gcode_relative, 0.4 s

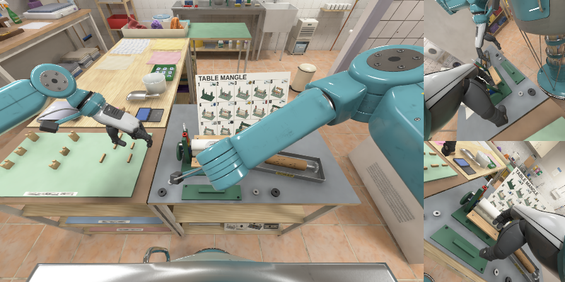R 357 -3 179, -1 0 -100, 100 0 -1, 68, tips 15 8 124, 21 92 125, 4 90 125. L 413 231 222, 0 0 -100, 1 100 0, 38, tips 15 -11 115, 15 -85 122, 6 -43 74. Base. Head 0 50. Camera 116 0 595, 64 0 -77, 0 -100 0

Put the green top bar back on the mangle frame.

T1 G91 G1 X-5.4 Y3.3 Z-52.6 A0.0 B0.0 C0.0 S40.4
T1 M100 (thumb) -0.1 5.6 0.0
T1 M100 (index) -0.1 -16.0 0.1
T1 M100 (middle) 0.0 -11.1 0.0
T2 G91 G1 X0.0 Y0.0 Z0.0 A0.0 B0.0 C0.0 S25.2
T2 M100 (thumb) 1.0 -5.1 -1.6
T2 M100 (index) 1.5 6.7 -6.3
